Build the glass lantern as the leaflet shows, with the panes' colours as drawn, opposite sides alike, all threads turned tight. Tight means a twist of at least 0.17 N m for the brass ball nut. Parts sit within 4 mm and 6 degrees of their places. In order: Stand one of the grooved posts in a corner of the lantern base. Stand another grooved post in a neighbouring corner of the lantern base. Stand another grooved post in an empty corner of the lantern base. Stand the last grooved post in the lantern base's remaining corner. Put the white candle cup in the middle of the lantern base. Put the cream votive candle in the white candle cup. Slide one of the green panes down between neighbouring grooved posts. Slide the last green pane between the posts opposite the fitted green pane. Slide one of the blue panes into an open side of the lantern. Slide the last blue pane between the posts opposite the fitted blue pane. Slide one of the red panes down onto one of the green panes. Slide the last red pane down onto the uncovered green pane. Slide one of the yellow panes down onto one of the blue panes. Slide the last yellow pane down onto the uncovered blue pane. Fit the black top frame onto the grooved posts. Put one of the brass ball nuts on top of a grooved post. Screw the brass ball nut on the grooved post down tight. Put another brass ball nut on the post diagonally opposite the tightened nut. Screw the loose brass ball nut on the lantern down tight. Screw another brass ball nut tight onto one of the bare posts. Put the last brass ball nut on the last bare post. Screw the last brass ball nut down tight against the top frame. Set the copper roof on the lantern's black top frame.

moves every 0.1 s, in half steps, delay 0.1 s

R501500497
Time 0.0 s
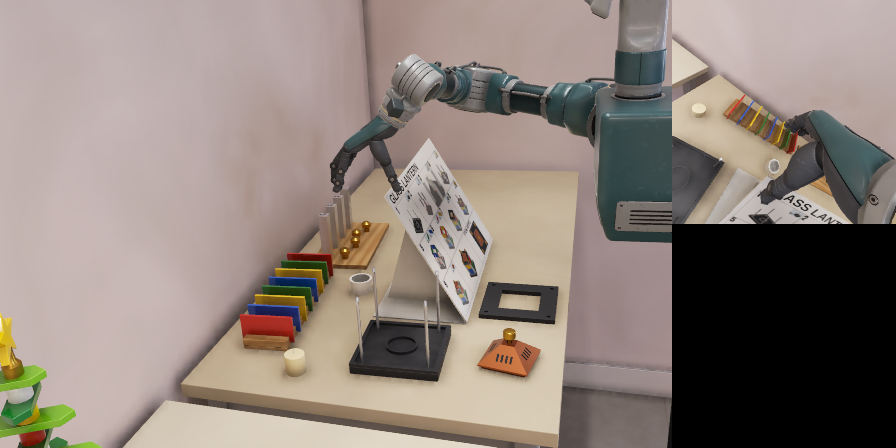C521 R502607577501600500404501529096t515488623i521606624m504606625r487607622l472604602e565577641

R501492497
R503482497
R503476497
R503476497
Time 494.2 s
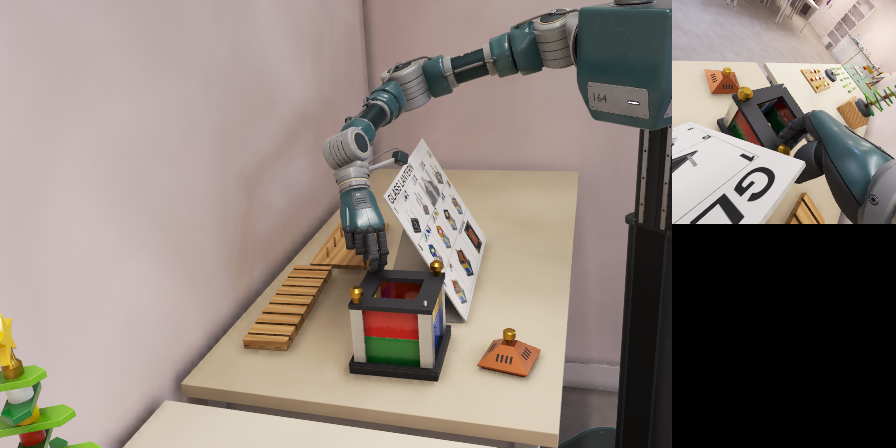C521 R503639560500600500516500401014t505534623i524561624m506565623r490543556l478542551e531575656

R504496497500502500500t522532485
hold
Rt520528488i497487495m500490496
R502494496t509512497i499495498m500496498
R500492496t500499500i500501500m500501500
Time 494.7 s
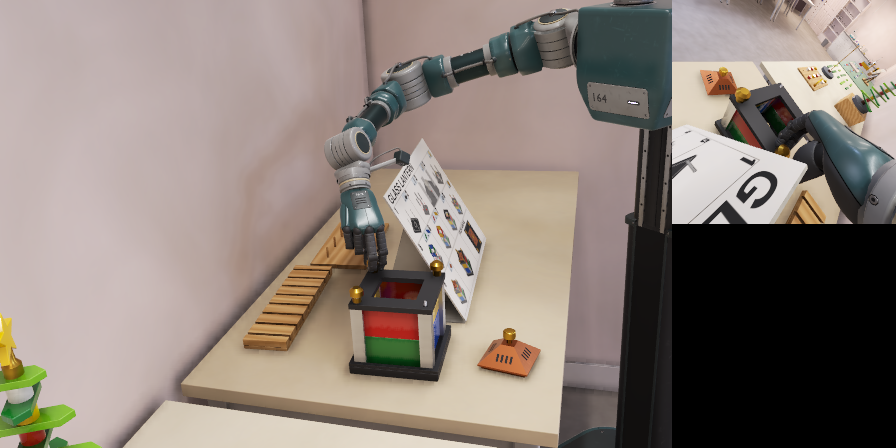C521 R503639560501600500516500401014t505534623i525561624m506565623r490543556l478542551e531575656

R499492497499504502500t500499500
R498494499502502501500t500499500i499501500m500503501
R500498500502472501500t500500499i500502500
R500500500502434501500t501496500i500504500m500505500e496528451
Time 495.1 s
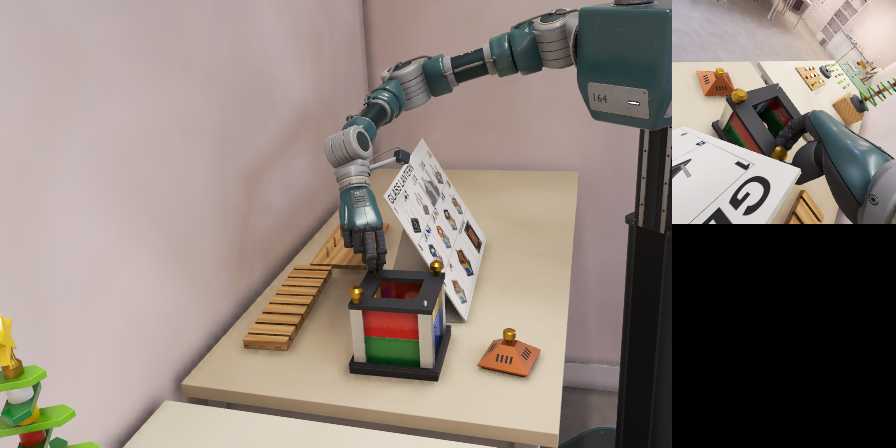C521 R503638560500600500517500401019t505531623i525564625m506567624r490543556l478542551e531575654

R503502499500410500500t510500501i499501500m501498501r500497510l501497508
R504502500500396500500t510499501i499501500m501498501
R504496497500410500500t507500501i499501501
R505496498500452500500m500496500
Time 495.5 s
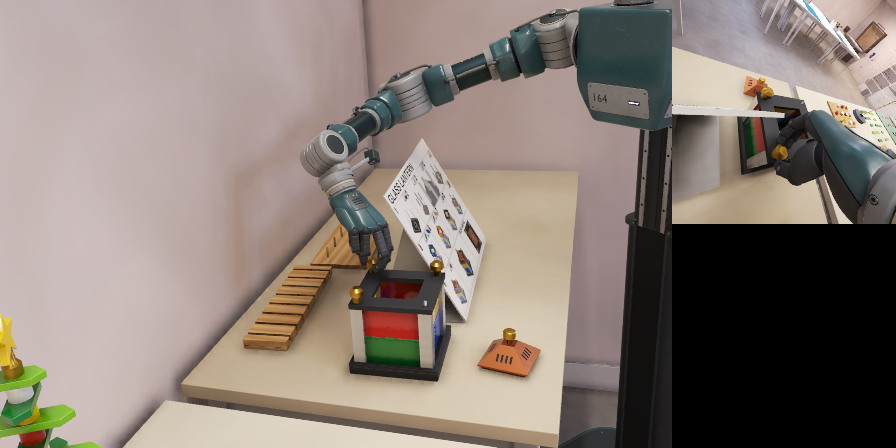C521 R502638560500600500574499432022t514529624i524567625m507567625r490540565l479538558e529579636

R505498503502488501500i500501500m500496500r500500501
R504500505t500501500m500496501
R504500502502502501500
R503500499502504501500t501510497i499494499m500496498r500500499l500501500
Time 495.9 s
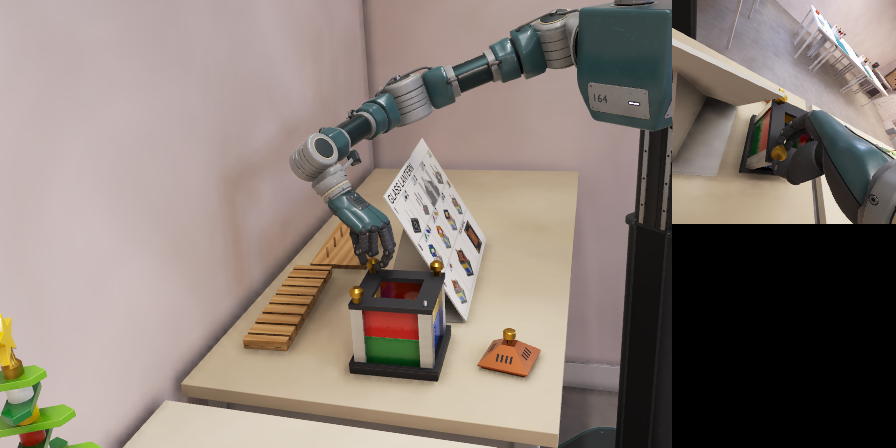C521 R503638560500600500581500441022t515528625i524568625m507564626r490540566l479539559e529579635

R502500501500512500500t502519494i499490498m499492496r500500497l500501498
R504500502500532500500t502525491i499488497m499489494l501500497e501498532
R504498502500546500500t503522492r500500497l501500497
R506498501500552500500t504523492i498489497m500488495r500500497l501500498
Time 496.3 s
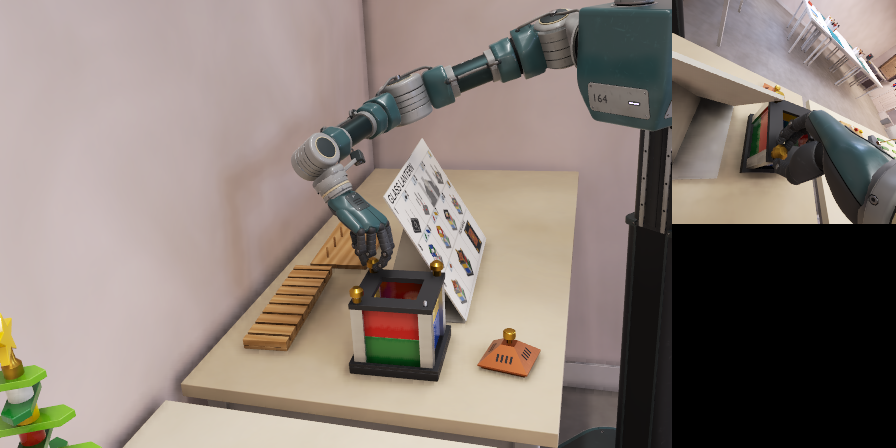C521 R502638560500600500571500429017t513532624i524564625m506563625r490540563l479539557e529578641

R506498501500554500500t507526490i498488496m499486494r500500497l500500498
R504498500500554500500t509529488i497487495m499484493r500500497l500500498
R504498500498554499500t511531487i497487495m499483492r500500497l500500498
R505498498497554501500t512530487r500501497l500501498e505488541
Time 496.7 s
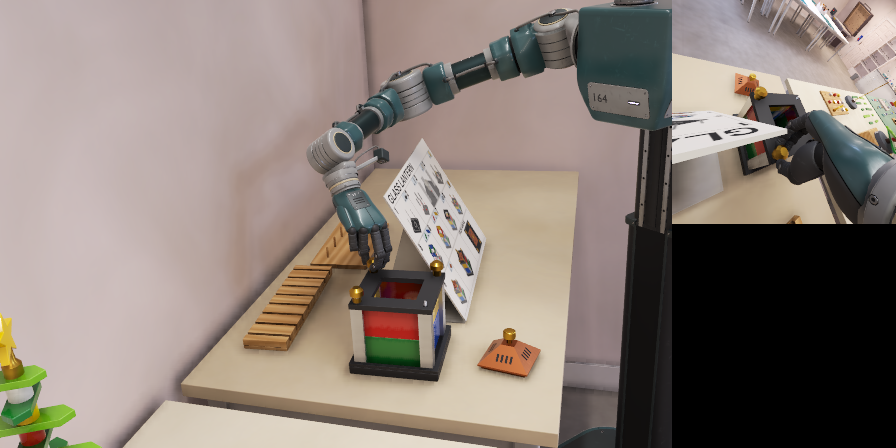C521 R503638560501600501539500408015t508533623i524562624m506563625r490540560l479539554e531579652

R505498498499544502500t514530487l500501498
R507496499500524500500
R507496499t517529487i497486495r499501499l500501499
hold
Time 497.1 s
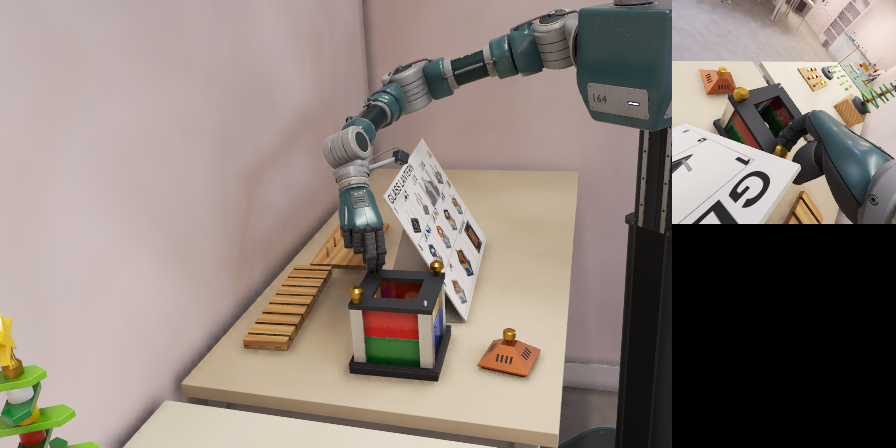C521 R503638560500600500515500401013t507534623i524563624m506561624r490541557l479540552e532577656

hold
Rt511517495i498492498m500492497
R507498499500502500500t501502500i500499500m500499500
R504498500t500499500i500501500m500501500
R503498499502496501500t501499500i500501500m500501500
R503498499502464501500t501498500i500502500m500502500
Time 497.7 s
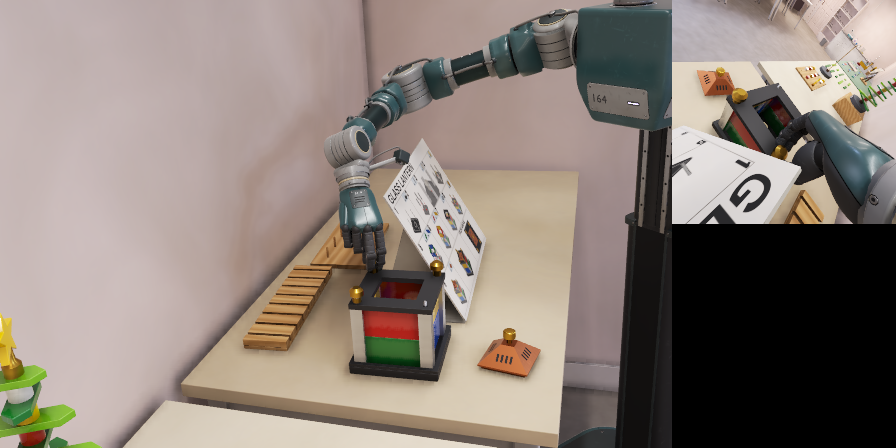C521 R503638560500600500514499401016t505532623i524564625m506563625r490542557l478541551e532577656

R503498499502426501500t509500501m501500500r500499505l500498504
R502500496500402500500t509510498i499495499m501495498r500499508l501498507
R502500496500394500500t508521494i498490497m500490496r500500504l501499504
R505498498500422500500t504530488i498485495m499485494r500501498l500501499
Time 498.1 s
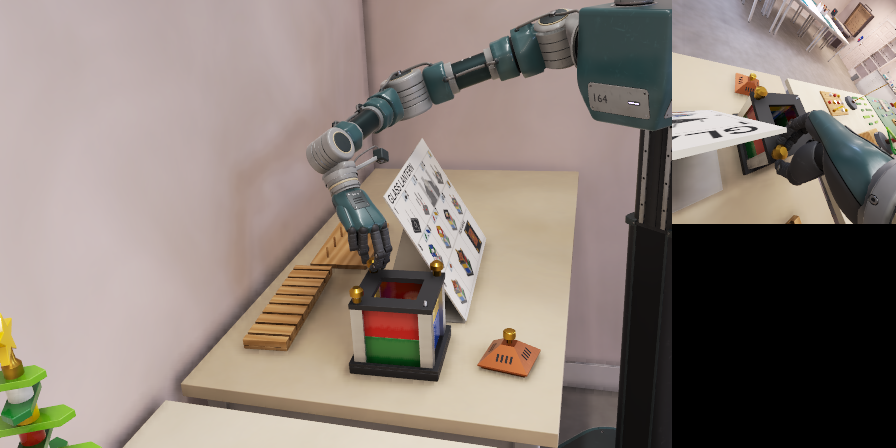C521 R502638560500600500557500418019t512531624i524566625m506564625r490540561l478539555e530579645

R507498499500466500500t501532486i498484495m499486494r500500497l501501498
Rt500532486i498484495m500489495r500500497l501501498
R508498502502502501500t499532486r500501497l500501498
Re500494500
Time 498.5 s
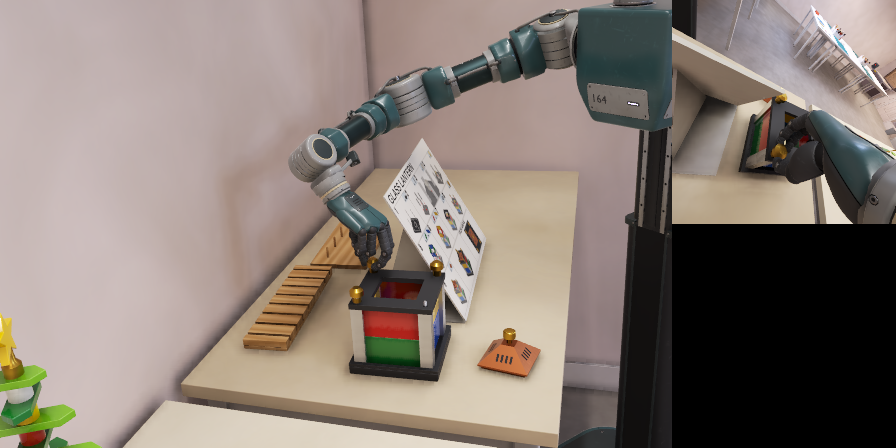C521 R502638560500600499581499441015t515532624i524565625m505561624r490541560l479540554e529579635

R506498501502504501500t498532486r500501497l500500498
R508498502500518500500
R508498502500536500500r500501498l500501498
R508498502500548500500
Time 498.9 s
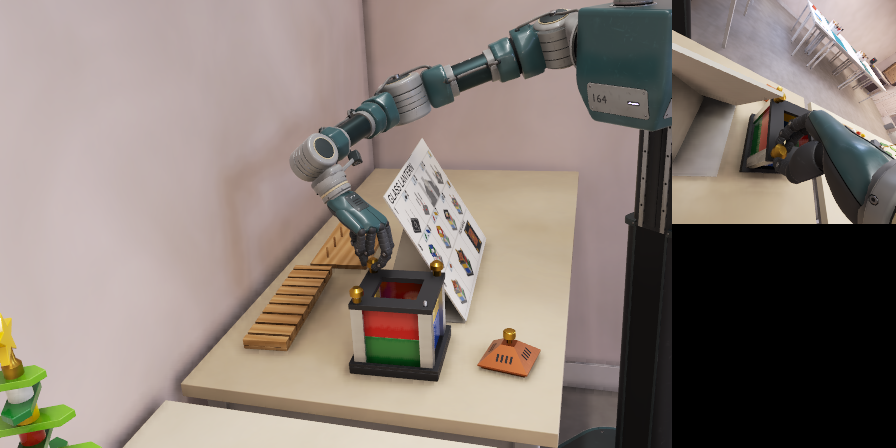C521 R502638560500600500577500437015t514533624i525564625m505561624r490542557l478541552e529578637

R508498502500552500500
R507498499500554500500t502531486i497487495m500486494e509496552
R505498498500554500500
R505498498499554502500
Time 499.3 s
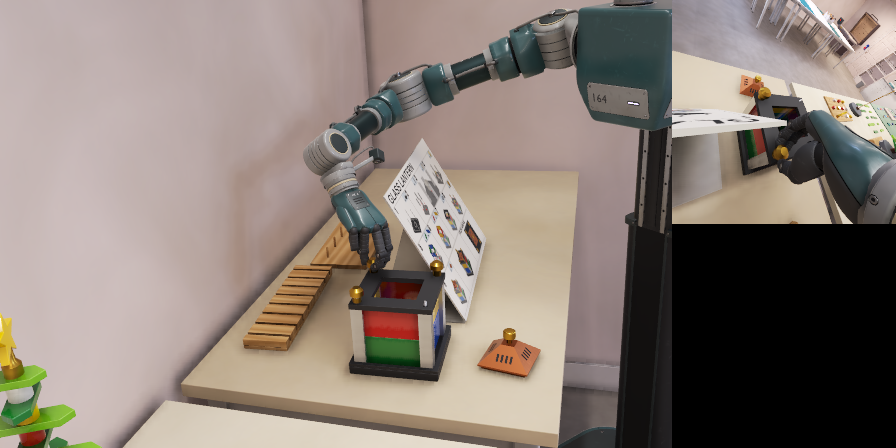C521 R503638560501600501545500411014t505534623i524562624m506564625r490543556l478542551e531578650

R505498498499554502500t510528489i498490497
R505496498498538499500t511520494i498494499m500488496
R503496499t514519494m499488495
R503496499500504500500t515523492i498493498m499486494
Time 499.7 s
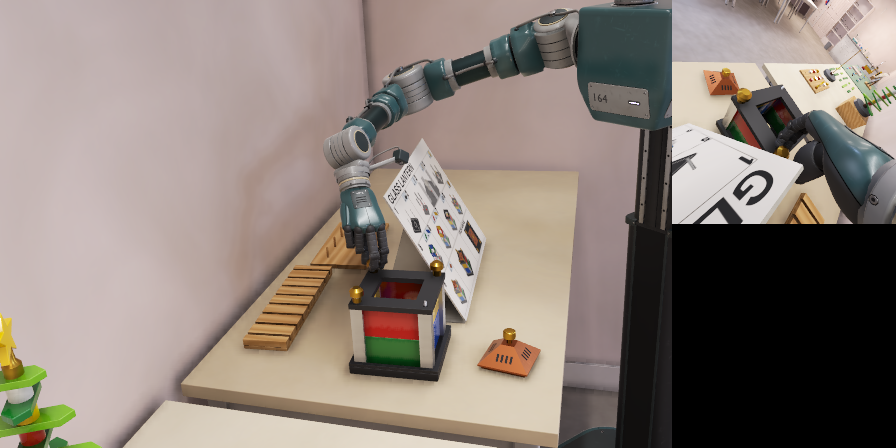C521 R503638560501600500517500401011t500536621i524560624m507564625r490543556l478542551e532577656

Rt515526490i498490496m499485493
Rt515528488i498488495m499485493
Rt514525490i498489496m499487494
Rt506512497i499495499m499494498
Rt500499500i499500500m501500500
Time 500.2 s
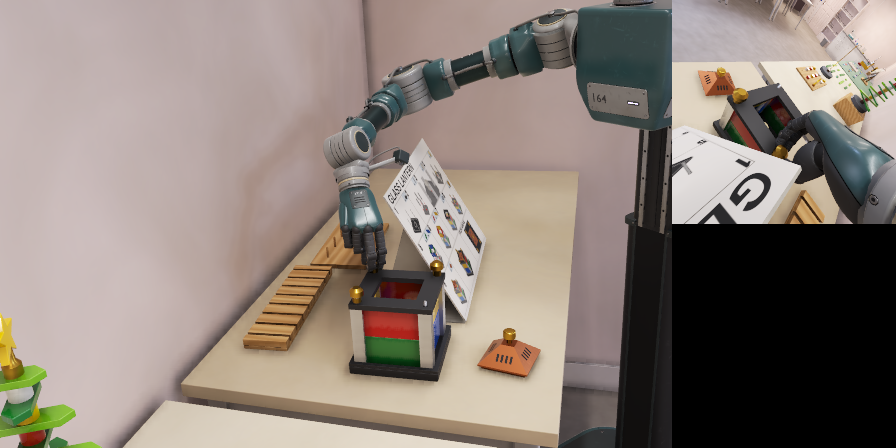C521 R503638560501600500515500401011t503536622i525562625m506562625r490543556l478542551e532577656

Rt500498500i499501500m501501500
Rt501498500i500502500m501502500
Rt501499500i500502500m500502500
Rt501497500i500504500m500503499
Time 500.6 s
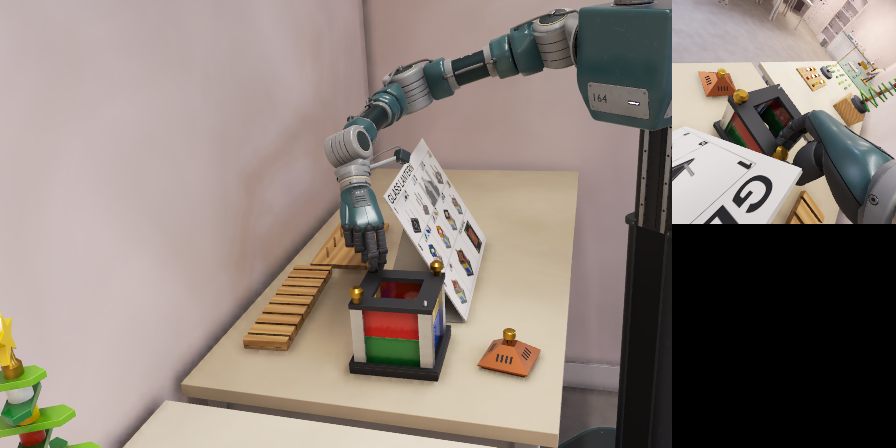C521 R503638560501600500515500401018t501532622i524564625m507566625r490543556l478542551e532577656

R503500499t507488501i500509500m499509499r500499504l501498504
Rt511488502i500507500r500499503l500499503
Rt510493502m500504501r500498506l501498505
Ri499501500m500499501r500499504l500500503
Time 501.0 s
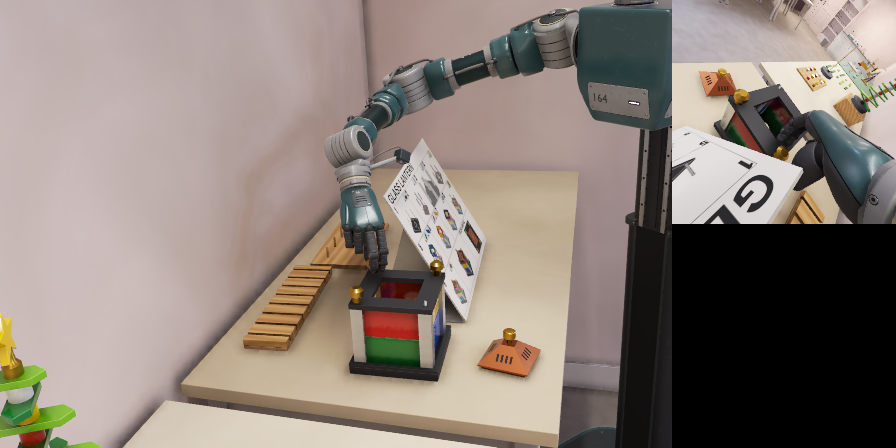C521 R503638560501600500515500401037t512521624i524572625m506574625r490541560l478540554e532577656

Rt503500500l500500503
Rt502500500r500500502l500500502
Rr500500502
Rr500500502l500500501
Rr500500502l501500501
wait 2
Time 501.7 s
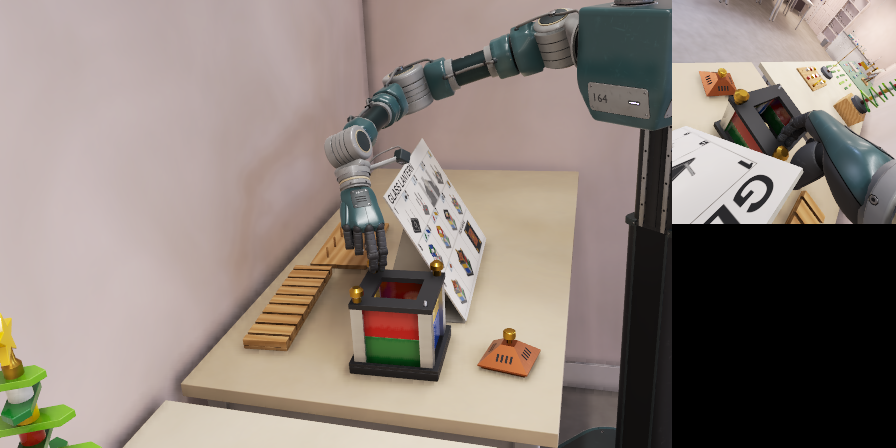C521 R503638560501600500515500401036t515521624i523572625m506572625r490541565l479540559e532577656

R501500498l500499501
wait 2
R504498500
hold
R503494499
R503478499
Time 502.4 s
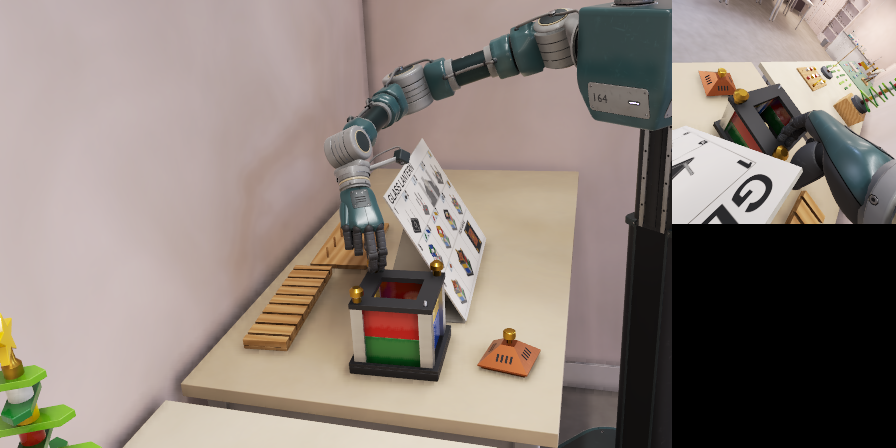C521 R503638560501600500515500401036t515521624i523572625m506572625r490541566l479539560e532577656

R502462501t500498501i500502501m500502500e495480504
R502452505
R500450513t500499500i500501500
R492462532502502501500
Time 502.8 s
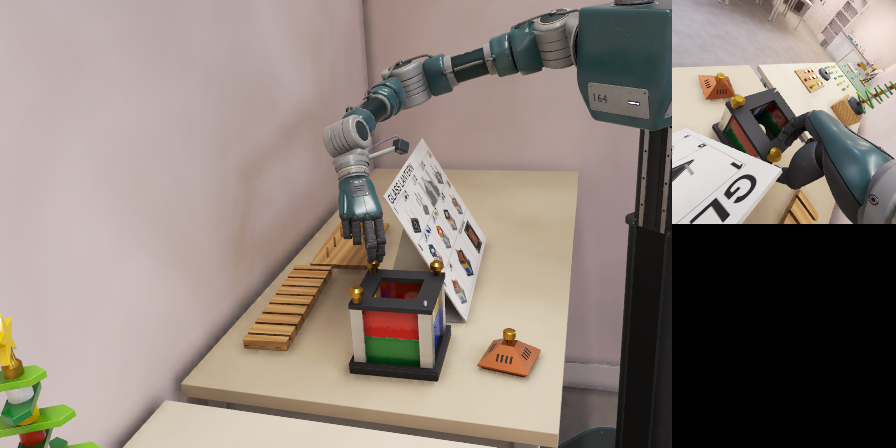C521 R503630561501600500515500401040t515519625i523574626m506574626r490541566l479539560e531573658

R480478555502504501500
R471492582500506500500
R464506599500508500500
R460516610500510500500e528488562
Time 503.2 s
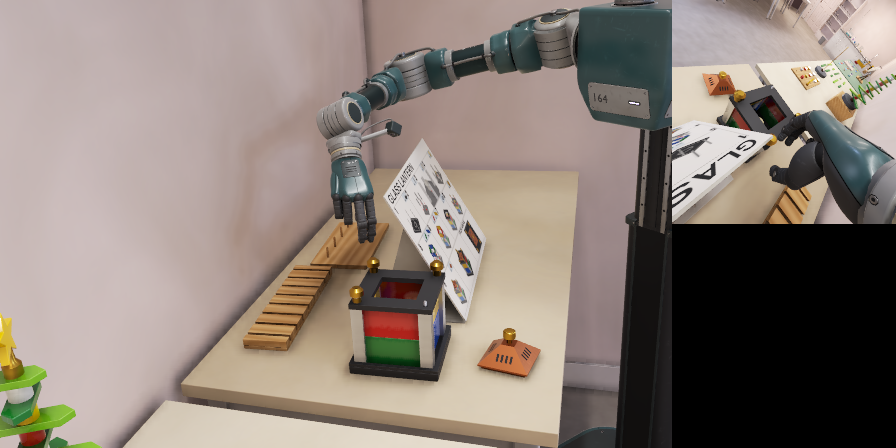C521 R497627575500600500512500401040t515520624i523574625m506574626r490541566l479539560e536571669

R461522613500512500500
R466524609500514500500
R473526603500512500500
R480526607502512501500
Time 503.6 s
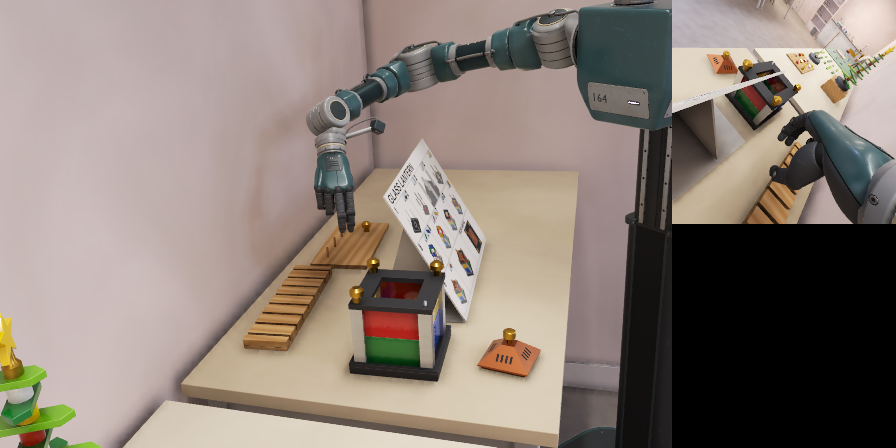C521 R489632598500600500503500400040t515519624i523574625m506574626r490541566l479539560e542569681

R488526613502512501500
R498526616500514500500
R504528617500514500500
R512530619500514500500
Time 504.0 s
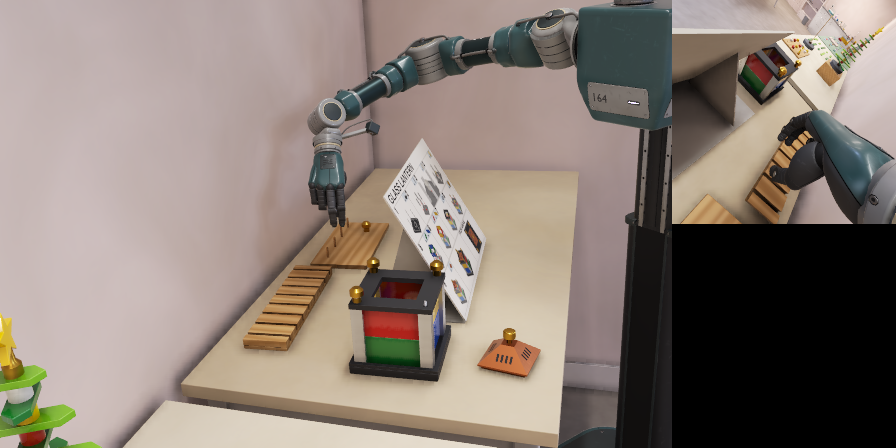C521 R487637623500600500493500400040t515519624i523574625m506574626r490541566l479539560e551565692

R516530621500514500500
R522528622502514501500
R527528620502512501500
R531528618500512500500
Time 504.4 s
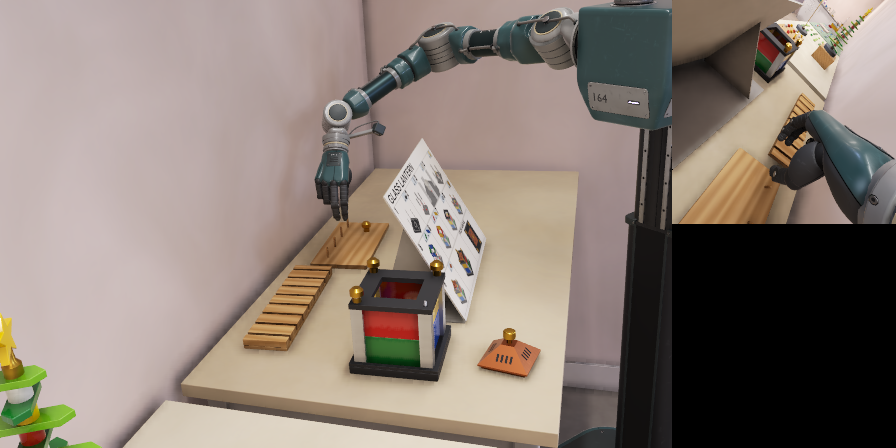C521 R490643646500600500484500401040t515519624i523574625m506574626r490541566l479539560e558560699

R533530619501514498500
R535528618500512500500
R537526610500510500500
R534522595502508501500
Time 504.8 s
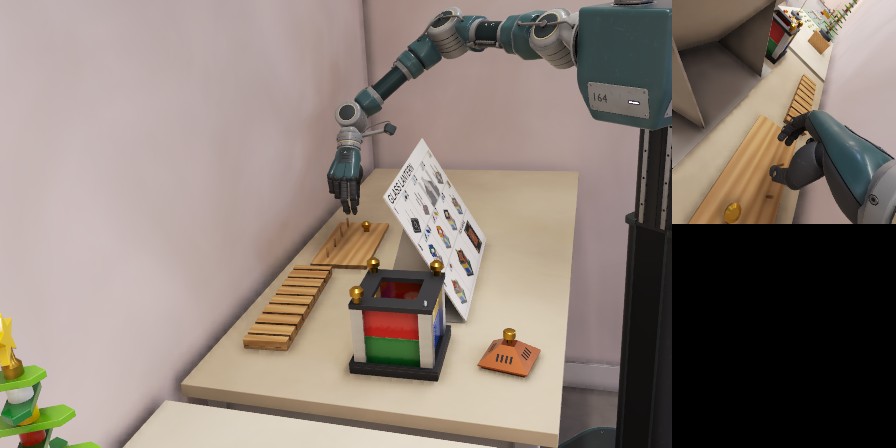C521 R497650675500600499474500403040t515519624i523574625m506574626r490541566l479539560e565552704

R529518574
R522512552500502500500
R515508532
R508504515
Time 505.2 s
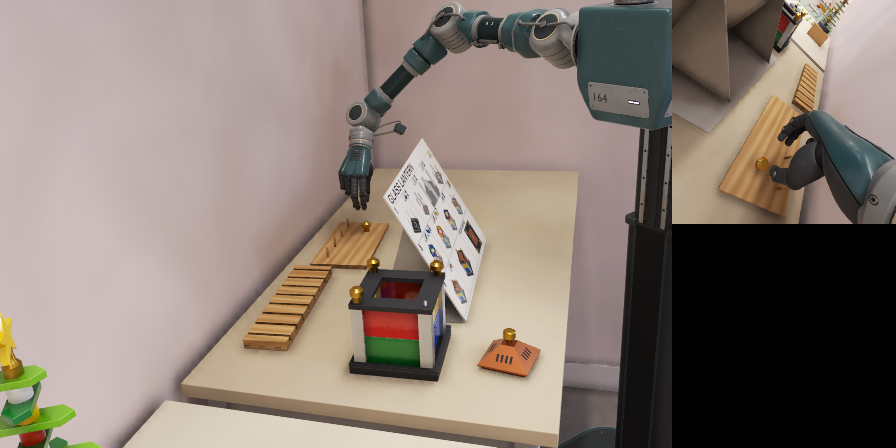C521 R502654688500600500471500404040t515519624i523574625m506574626r490541566l479539560e567552705

hold
hold
R504498497
hold
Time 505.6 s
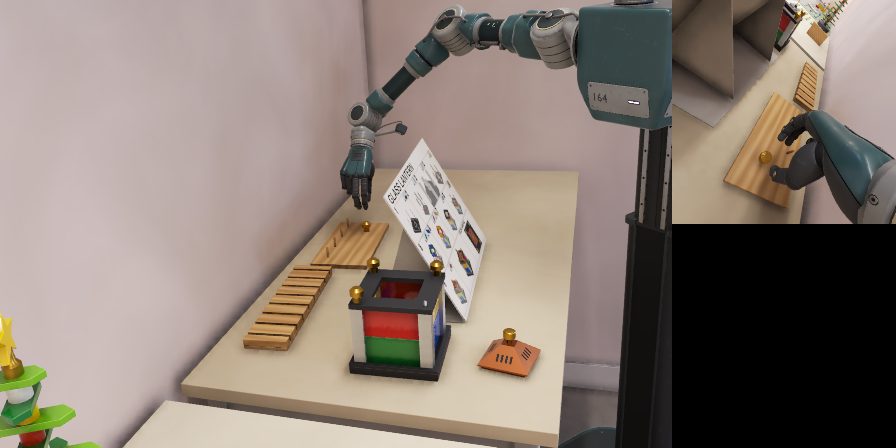C521 R503654690500600500471500404040t515519624i523574625m506574626r490541566l479539560e568553706

hold
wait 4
R504504497
R502510496
R500512496
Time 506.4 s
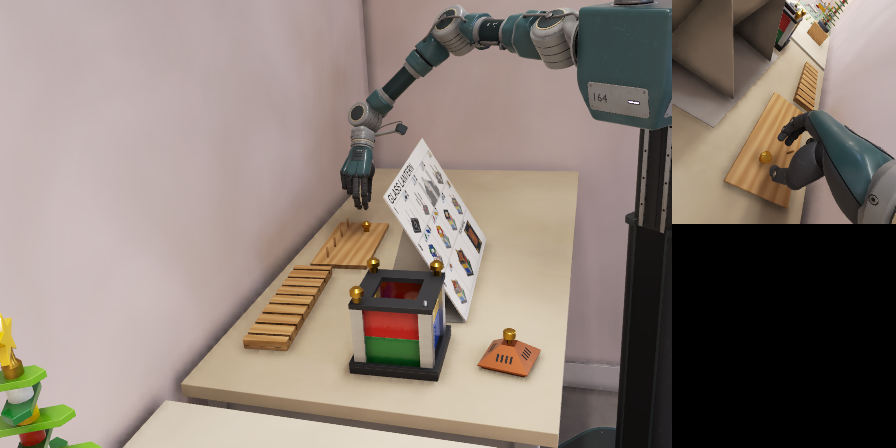C521 R503655690500600500471500404040t515519624i523574625m506574626r490541566l479539560e568554706

R502514496
R502514496
R500512496500500500500
R502508496
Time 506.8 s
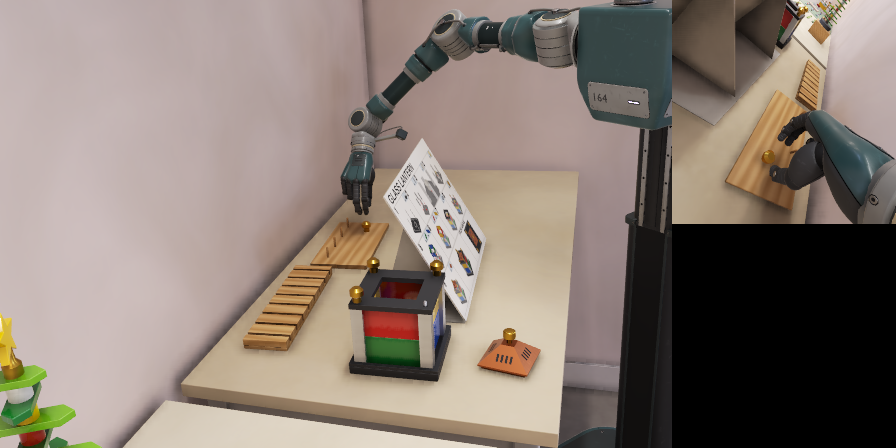C521 R502658690500600500471500404040t515519624i523574625m506574626r490541566l479539560e567557705

R504502497500500500500
hold
hold
hold
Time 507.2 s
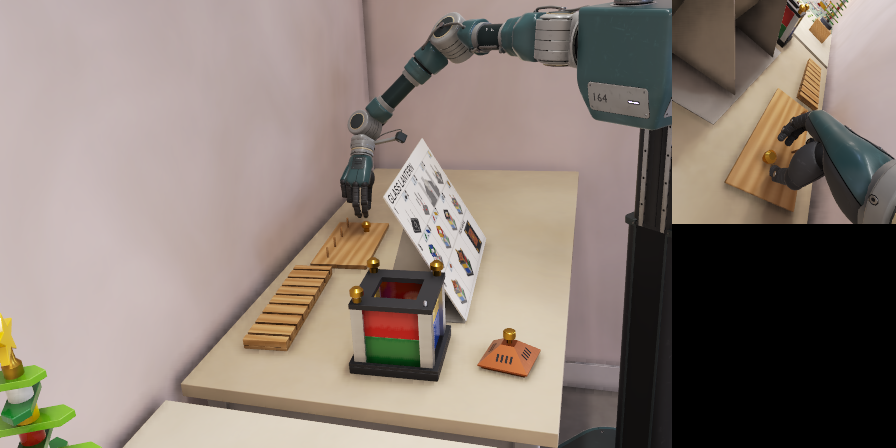C521 R502660690500600500471500404040t515519624i523574625m506574626r490541566l479539560e567557705

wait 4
R505494498
hold
hold
hold
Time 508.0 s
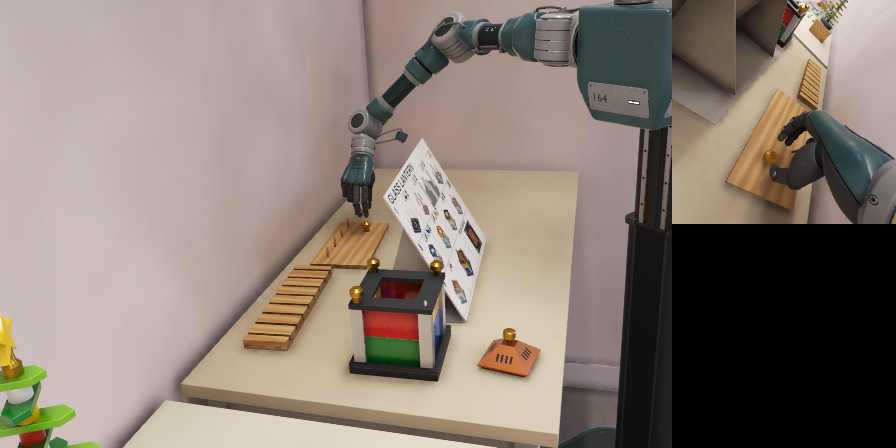C521 R502659690500600500471500404040t515519624i523574625m506574626r490541566l479539560e567557705

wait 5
R505500496
hold
R504500497
hold
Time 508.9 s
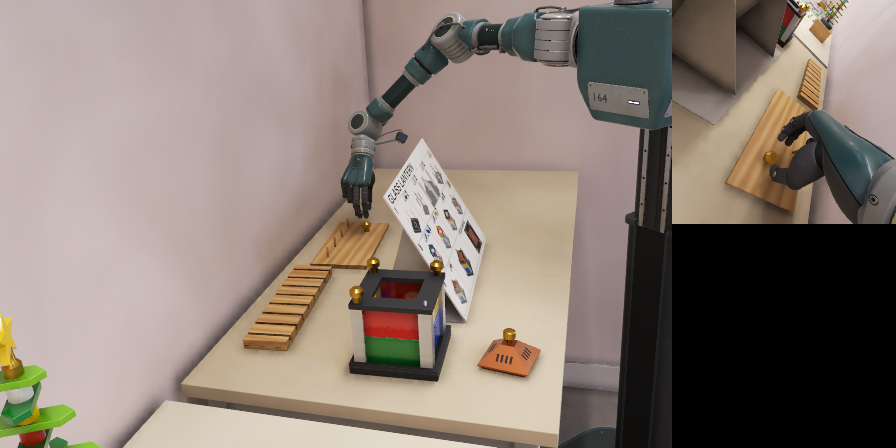C521 R503660690500600500471500404040t515519624i523574625m506574626r490541566l479539560e567557705

hold
hold
R505494498
Re504506502
Re512516506
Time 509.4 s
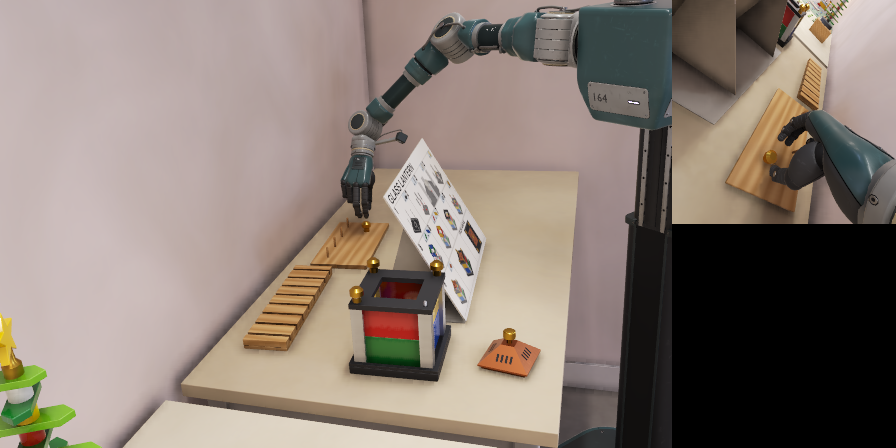C521 R503660690500600500471500404040t515519624i523574625m506574626r490541566l479539560e567558706

Re518526509
Re523532512
Re523536512
Re523538512
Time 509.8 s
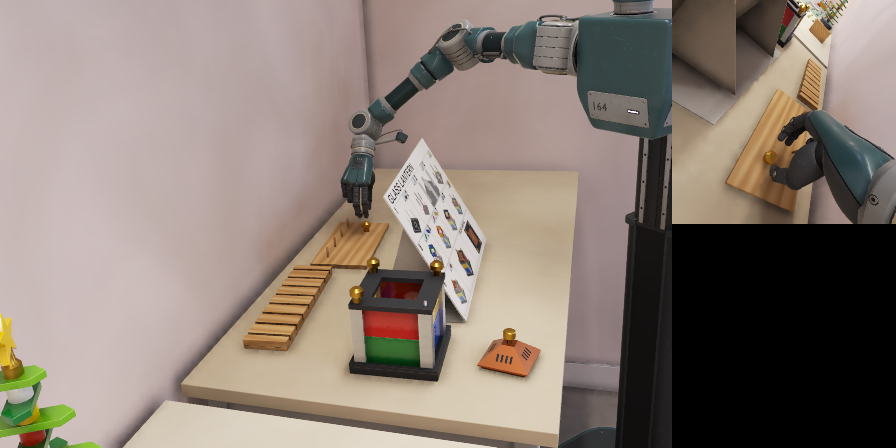C521 R503660690500600500471500404040t515519624i523574625m506574626r490541566l479539560e573565708

R503496499e520536508
Re517534507
Re512526504
Re505520503
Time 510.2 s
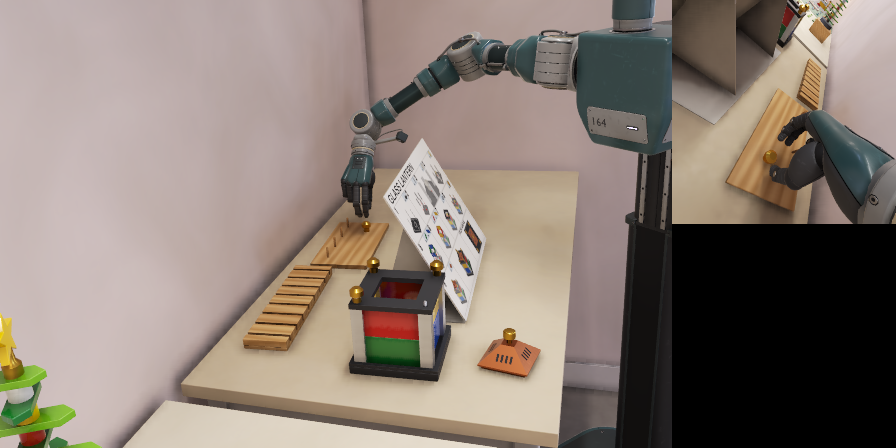C521 R503660690500600500471500404040t515519624i523574625m506574626r490541566l479539560e578572711

hold
hold
hold
R504500497502500501500
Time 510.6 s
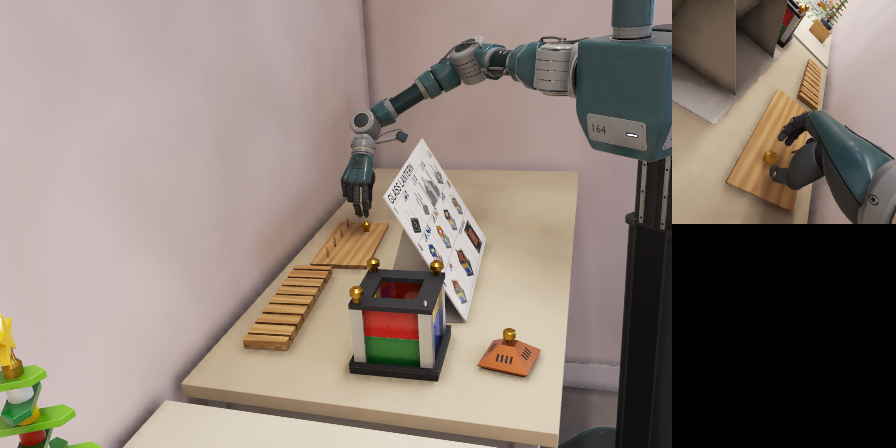C521 R503659690500600500471500404040t515519624i523574625m506574626r490541566l479539560e578573711

hold
hold
R499522497498500499500
R496544498
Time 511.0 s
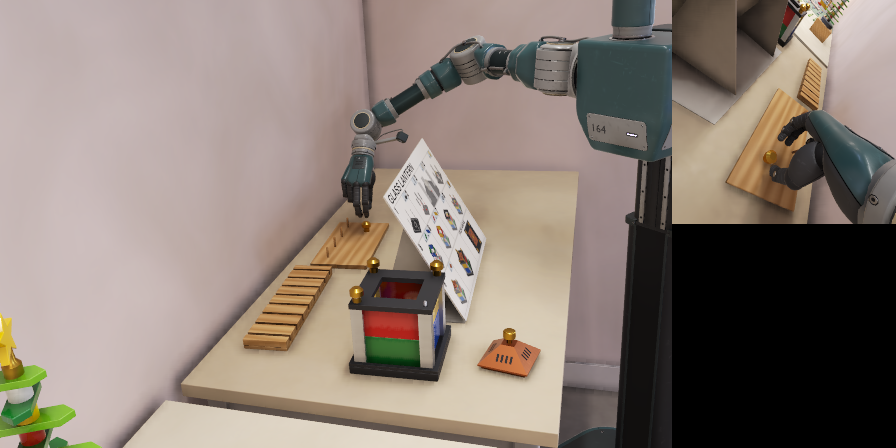C521 R503661690500600500471500404040t515519624i523574625m506574626r490541566l479539560e577573710

R496548500
R501538498
R504520497
hold
